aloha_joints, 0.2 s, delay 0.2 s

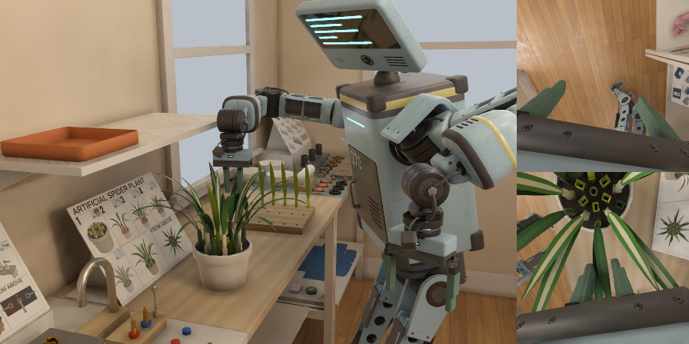R joints 109 35 -97 104 -84 87 -3, 444 -147 255, -1 -1 -100, 95 -31 0, 26. L joints 56 133 -73 136 97 -57 45, 137 524 227, -1 2 -100, 63 -78 -2, 110. Torso joints 504. Base. Camera 517 1375 686, -9 -97 -24, -99 10 -2
[0.971, 2.322, -1.268, 2.381, 1.701, -1.000, 0.790, 1.00, 1.896, 0.608, -1.695, 1.812, -1.474, 1.514, -0.059, 0.24, 0.504, 0.000, 0.000, 0.000]

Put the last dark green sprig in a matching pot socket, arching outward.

[0.971, 2.322, -1.268, 2.381, 1.701, -1.000, 0.789, 1.00, 1.912, 0.608, -1.684, 1.810, -1.456, 1.532, -0.061, 0.24, 0.504, 0.000, 0.000, 0.000]
